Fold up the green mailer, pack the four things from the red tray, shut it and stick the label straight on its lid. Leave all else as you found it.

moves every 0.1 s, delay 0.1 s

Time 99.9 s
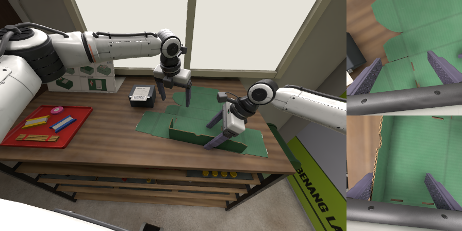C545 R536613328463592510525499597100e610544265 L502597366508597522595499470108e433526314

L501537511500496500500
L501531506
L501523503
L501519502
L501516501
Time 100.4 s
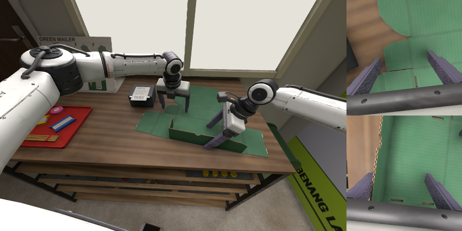C545 R536613328463592510525499597100e610544265 L502613370506597523597500476108e436534314

L500512501
hold
hold
L500511500500500502494
L501511500
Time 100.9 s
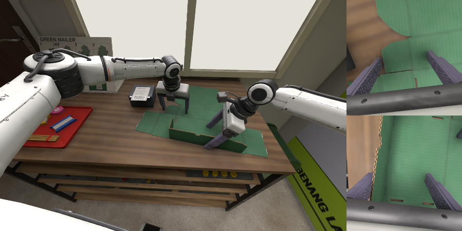C545 R536613329463592510525499597100e610544265 L502613371508597523597498476107e435535315

hold
L501511500500499502494
hold
L501511500499500502494
hold
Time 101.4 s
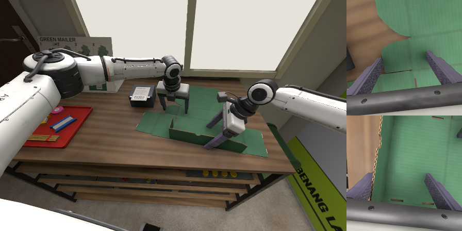C545 R536613329463592510525499597100e610544265 L502613371508597523597498476102e436535315

L501511500500500502500
L502509499501500505500
L502508499501500508504e517495500
L502506499502500511500
L503504499502500513500
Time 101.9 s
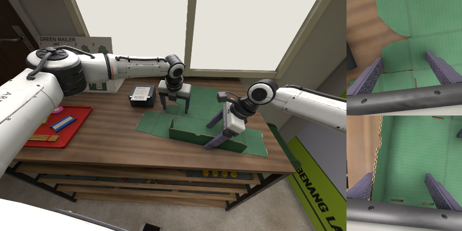C545 R536612329463592510525499597100e610544265 L503612371500597526597506477101e440532315

L504504499502500515500
L504504499503500515504
L505504498503500514500
L506504498503500514504
L506504498503500514504
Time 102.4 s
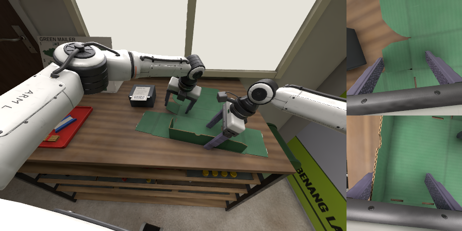C545 R536612329463592510525499597100e610544265 L504608370476592531592532478097e457531313

L506505498502500513504
L506506498502500511504
L506507498502500509504
L505509498501500505504
L503510499499500501504
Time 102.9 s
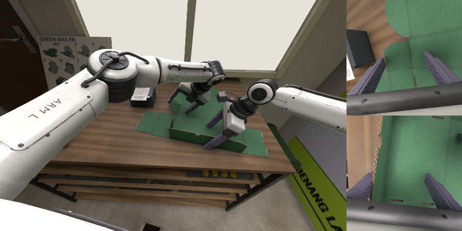C545 R536612329463592511525499597100e610544266 L506606370459584536584550480090e471533309

L503511499499500499504
L503511499499500499504
L503511498498500499504
L504512498498500498504
L505512498498501498504
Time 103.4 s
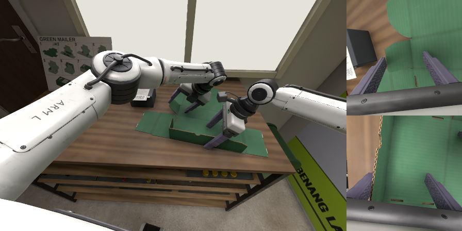C545 R536612329463592511525499597100e610544265 L505606370458583536584551481085e471533308

L505511498498501498504
L505508498498501498520
L503500498
L502496499497501495500
L503502500496501489500e477490508
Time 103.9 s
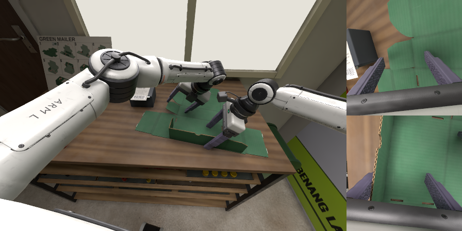C545 R536612328463592510525499597100e610544265 L505605369460585535585548479104e469531309

L499506502496500483496
L496503502494500476500
L494500503492500472491
L494500503492500471500e434503505
L495503503492500471500e439512500
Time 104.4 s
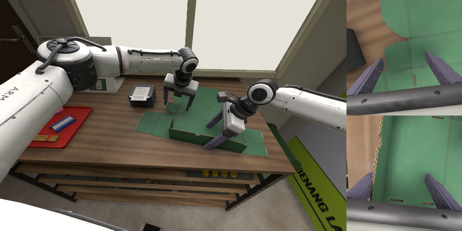C545 R536613328463592510525499597100e610544265 L503606370501597525597506476095e440529314

L495505503492500471500e443518495
L498502503493500474495
L508492500496500483500
L516484498498500492500
L520483496499500497500
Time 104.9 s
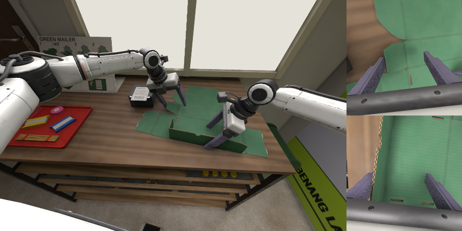C545 R536613328463592510525499597100e610544265 L504603371537591516592467478091e422536312

L520486495
L521489495
L522493495
L523499494
L524505493
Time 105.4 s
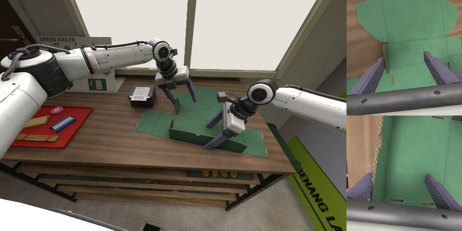C545 R536613328463592510525499597100e610544265 L516597367538591516591466478091e429533314

L523509494e517500502
L521512495
L519515497
L516519498500500501500
L512521498501500504500
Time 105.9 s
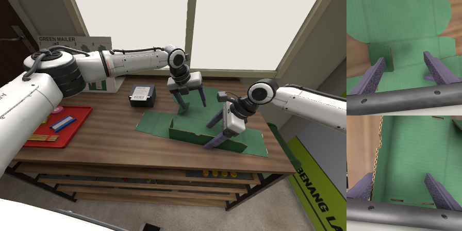C545 R536612328463592510525499597100e610544265 L527603364537592516592467478090e438535315

L508518499501500506500
L504511500
L502506501
hold
hold
L497482500500500500510
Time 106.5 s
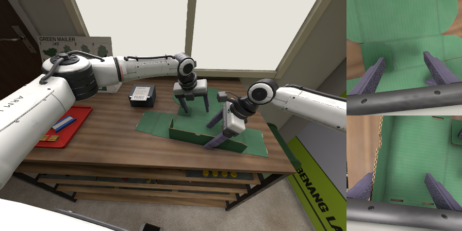C545 R536612328463592510525499597100e610544265 L529608364531593517594473478090e443536315

L495462498500501500500e490477499
L493457494501504499500
L492466489502510500500
L490477481504525501500
L489486473507540501500
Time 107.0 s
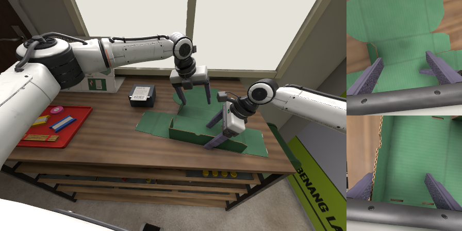C545 R536612328463592510525499597100e610544265 L525590359534593516590474465100e435527314

L487494468509547500500e470504497
L487496466509549500500e476503497
L487497465509549501500
L486498464509548501500
L485498465509548501500
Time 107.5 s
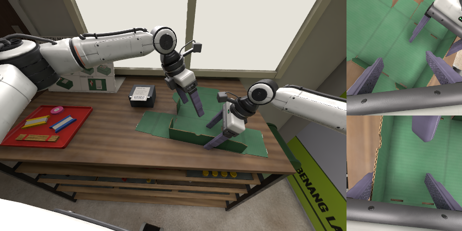C545 R536613328463592510525499597100e610544265 L518586341540592499528487405100e422530312

L486501468508545501500e492502498
L492519481505528501500
L498537497501510500500
L501545507
L502544511
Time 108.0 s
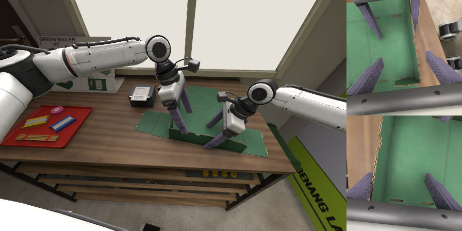C545 R536613328463592510525499597100e610544265 L513595330536593488476497403100e419537312

L503540510
L503534509
L501527506e503507500
L500521504e502505500
L500514502
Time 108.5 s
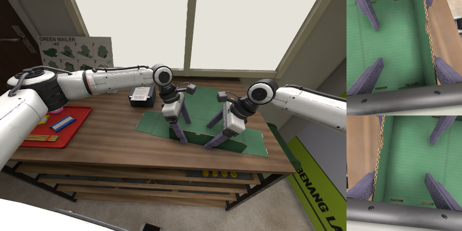C545 R536613329463592510525499597100e610544265 L515612334536592488476497403100e422543312

hold
hold
hold
R501500496495499500500
R504490495495498500490 L499512501497500502500
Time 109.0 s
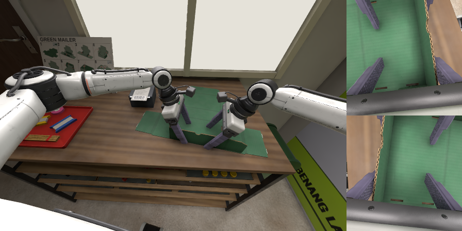C545 R536613329463592510525500597101e610544266 L515613334537592491477499403099e421544312

R514485494496499497500
R527486491498500493500 L499512500
R537490489498499490500
R543493488498499489500
R546495487498500488500e513485486 Le506505501
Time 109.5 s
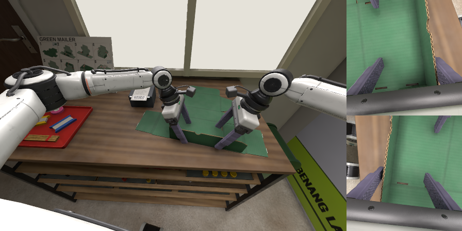C545 R549606323474596505524501597090e615538261 L515613335537593491477500403099e421543312

R544495490498500489490e511485487
R529497506498500493500
R512500522
R499501530
R492501530
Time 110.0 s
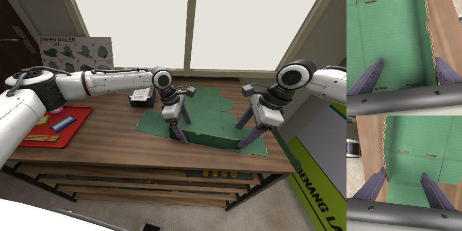C545 R564604325486599503524500597080e614535262 L515613335537593491477500403099e421543312

R486502527
R480502523501500500500
R475501517
R472501510
R472502502e488497508
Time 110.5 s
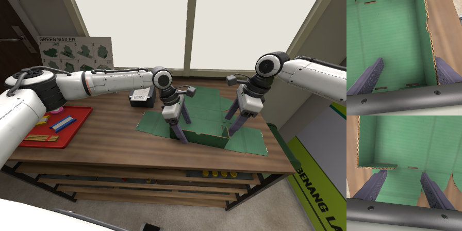C545 R554604336486599503523501597080e602535272 L515613335537593492477500403100e421543312

R472502495
R474501488
R478501485
R488501489
R496501495
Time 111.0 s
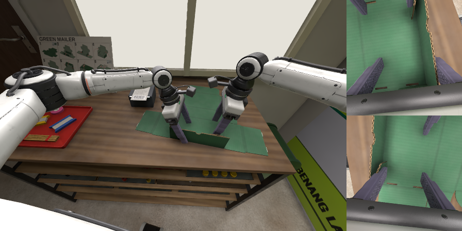C545 R541603332487599504524499597078e600534273 L515612335537593492477501403101e421543312

R497502497
R497502498
hold
hold
R503483501
R508465505499502501530
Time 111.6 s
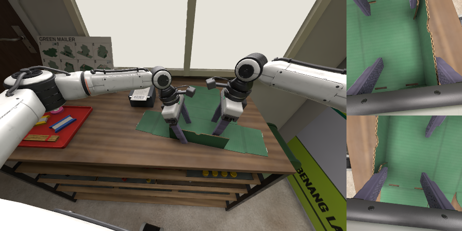C545 R541601331487599504524499597079e601533273 L515612335537592492476501403101e420543312

R514466511500515501500e504483496
R517482516500529502500e505487495
R520496521501541502500
R521503523502547502500
R522505524503549502500
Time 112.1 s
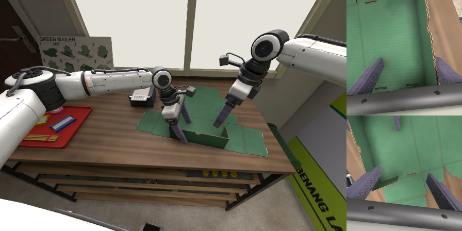C545 R550591340489598514573498568108e603528271 L515613335537592492476501403100e421543312

R523506524503550502500e501496498
R523506523503550503500
R522507522503548502500
R518517520502538502500
R513527518502526501500
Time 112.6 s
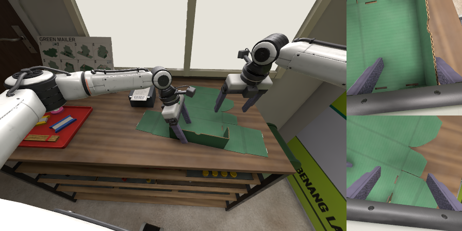C545 R562595352502597523599501488108e601528273 L515613335537592492477501403100e421543312

R509534514501513500500
R503536511e493515505
R502531507e496512503
R500523503e498510502
R500519501e499508501
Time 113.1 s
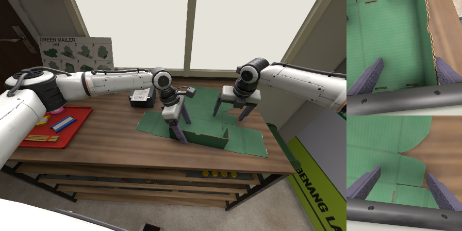C545 R564612356505597524597501476108e597536275 L515613335537592492477501403100e421544312

R501516501
R501511501
R501511501
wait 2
R501511501499501499494
R500511501
hold
R499511501
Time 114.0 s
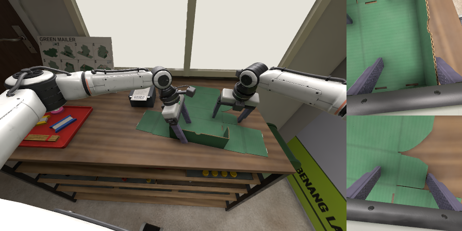C545 R564613356504597524597502477108e598537275 L515613335537592492477501403100e421544312

hold
R499511500499501499494
hold
R499511500499501498500
R498509500498500495500
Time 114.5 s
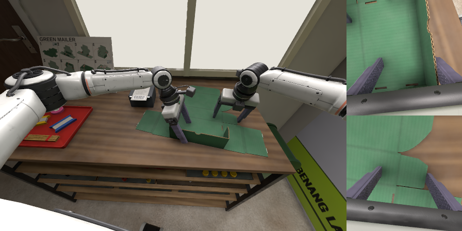C545 R564613356504597525597502476103e598537275 L515613335537592492477501403100e421543312

R498507500497500492494
R497505501496501489500
R497504501496501488500
R496504501496500487500
R495504501496500486504
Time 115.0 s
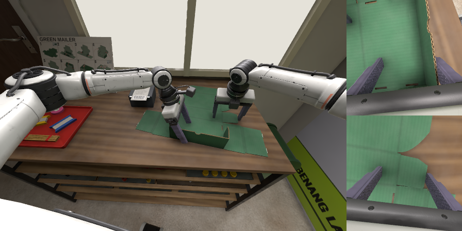C545 R564611357519596521596487476102e588534280 L515613335537593492477501403100e421543312

R495504501495500486500
R494504501496500486504
R493504501496500487504
R493505501496501488504
R493506501496501489504
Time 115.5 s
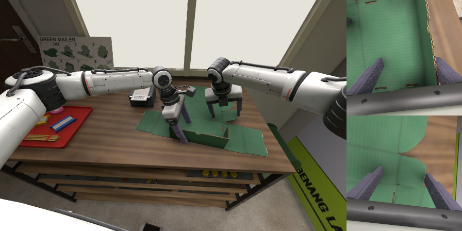C545 R562607357543589515589461478097e571534285 L515613335537593492477501403100e421543312

R493507501497500491504
R495509501499500496504
R497510500499500500504
R497511500499501501504
R496511500499500501504
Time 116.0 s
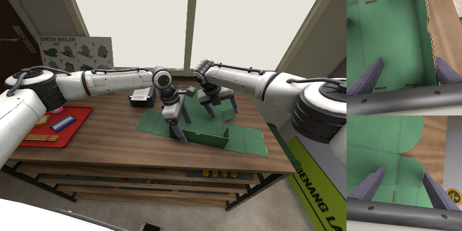C545 R561606357553584512584450478089e563535286 L515613335537593492477501403100e421543312

R496511500
R497507500499500503517
R500499499499500503500
R500496499500500505500e515489497
R499501501502500511500e525490496
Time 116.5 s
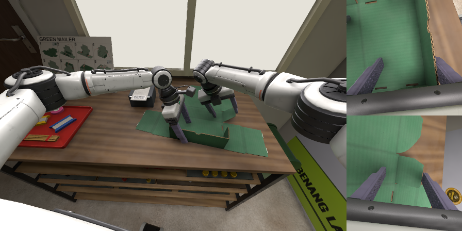C545 R561605356552584512584451479084e566533286 L515612335537592492477501403100e421543312

R502505502504500518516
R505504500506500525500
R507500500507500528511
R508501500507500529500
R506504500507500530500e553513472
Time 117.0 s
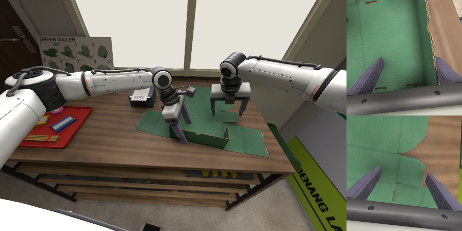C545 R563606356515596522597490476098e595533277 L515613335537592492477501403100e421544312

R505505501507500530500e546516469
R501500502506500525495e533517474
R493491504503500516500
R484485506501500508500
R480483506
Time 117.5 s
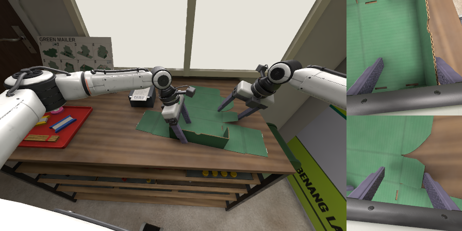C545 R563603357475592531591533477090e608538267 L515613335537593492477501403100e421543312

R481486506
R480489506500500500500
R478494506
R476500505
R476505505
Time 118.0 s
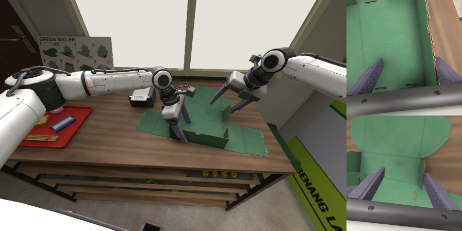C545 R552597359474591532591534477090e602536272 L515613335537593492477501403100e421543312

R477509506
R479513506e487502508
R482517506
R486519505499500499500
R489520504499500495500
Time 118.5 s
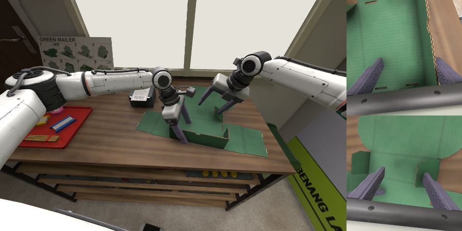C545 R540603362474591532591534477090e595539277 L515613335537593492477501403100e421544312

R493517503499500494500
R497511502
R500506501
hold
R500503501499500500500
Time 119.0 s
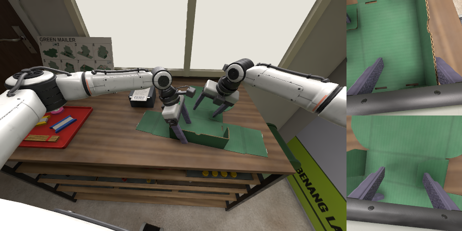C545 R537608362480593531593528477090e591540279 L515613335537593492477501403100e421544312

hold
hold
R504483501 L499511500496500502493
R508465502500498500500 L499512501
R511463502501491498500 L499512501
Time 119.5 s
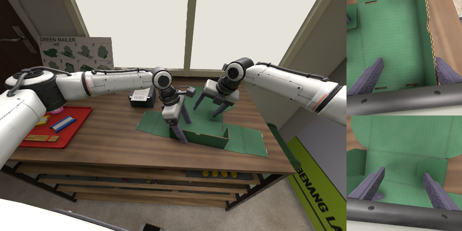C545 R538603363480593530593527477090e591536278 L515613335537593492477501403099e421544312

R513475500501481496500e505486496
R516487498502469493500e504492497
R519496497503459491500e501497500
R521500497503455490500
R521501497503454489500
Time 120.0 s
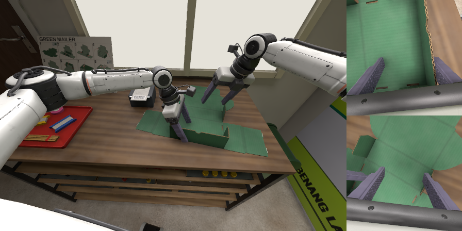C545 R547592361477595523594516529090e593532278 L515613336537593492477501403095e421543312

R521502496504454489500
R521502497504454489500
R522502497504454489500
R520502497503457489500
R514502499502473493500
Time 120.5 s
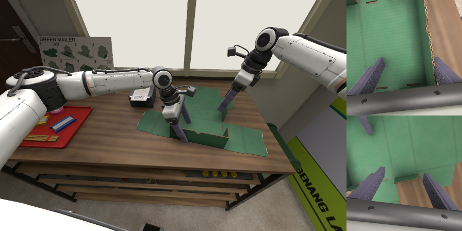C545 R558592358482598511539497592090e590533279 L515613336537593492477501403095e421544312

hold
hold
hold
hold
hold
R500503503
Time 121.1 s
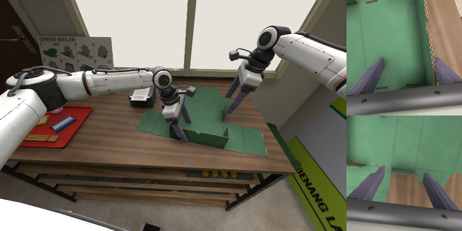C545 R561592358484598510524494597090e589532279 L515613336537593492477501403095e421544312

hold
hold
hold
R500517501e501502500
R500532502e501511500
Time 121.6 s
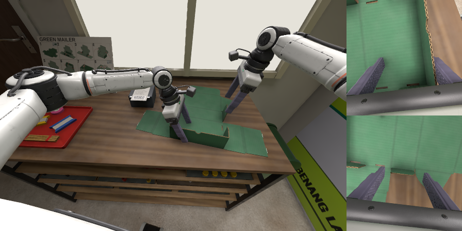C545 R560595359484598510525494597090e589533280 L515613336537593492477501403095e421543312

R501537502
R500534501500500499497
R499518495498500496497
R497499489495500493500
R497487488494500494500
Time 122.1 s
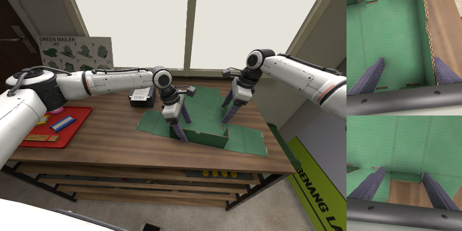C545 R560606357490599508525495597088e588537280 L515613336537593492477501403095e421543312

R497484487494500497488
R496484485493500500500 L498511499495500502500
R495485481491500501492
R494487479491499502500
R493491478492499502500
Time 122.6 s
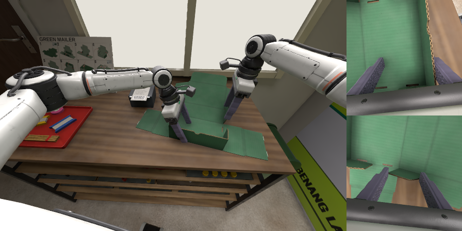C545 R558596350492600499524503597072e588532280 L515613335537593491475500403096e421544312

R496497485
R498503493
R499505496496500501500
hold
hold
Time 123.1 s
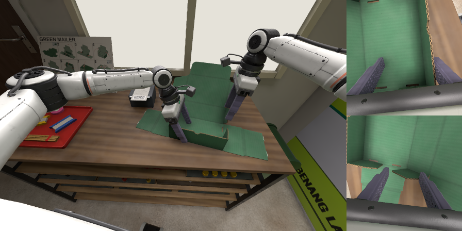C545 R558594346492600496524506597071e589532279 L515613335537593491475500403096e422544312

R497505487496502501500e508497495
R495504478496503501500e516497492
R495506473496503501500
R494508474495502501500
R494510474
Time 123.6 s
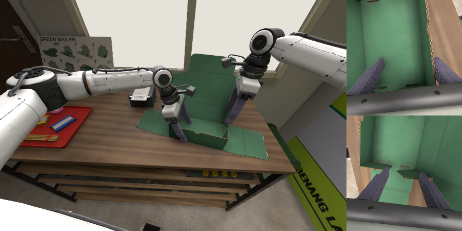C545 R555593337491600495528507596070e597530275 L515612335537593491475500403096e422544312

R494511476
R495512482
R497511489498501501500
R499511494503500500500
R500511497507500498500
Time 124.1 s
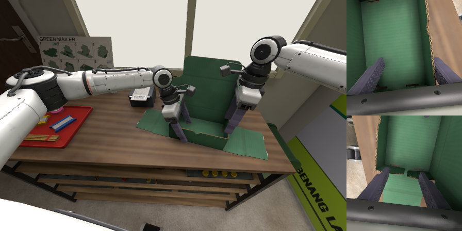C545 R553595329492600498529504596070e604531271 L515612335537593491475500403096e422543312

R500509498504500499500
hold
R500510498498500500500
hold
hold
